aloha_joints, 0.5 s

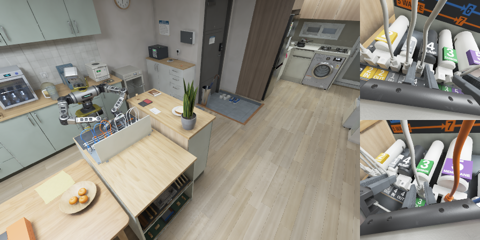R joints 79 23 -96 85 -144 38 58, 619 9 69, 70 42 -57, 52 -86 0, 21. L joints 88 28 -109 94 -153 62 95, 619 116 67, 82 4 -58, 5 -100 0, 21. Torso joints 347. Base. Camera 1972 -505 1151, -53 60 -60, 75 66 0
[1.536, 0.496, -1.899, 1.633, -2.670, 1.076, 1.659, 0.19, 1.385, 0.404, -1.672, 1.475, -2.508, 0.656, 1.008, 0.19, 0.347, 0.000, 0.000, 0.000]

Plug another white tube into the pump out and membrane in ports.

[1.619, 0.534, -1.905, 1.751, -2.531, 1.124, 1.526, 0.19, 1.461, 0.473, -1.683, 1.602, -2.352, 0.752, 0.878, 0.19, 0.347, 0.000, 0.000, 0.000]
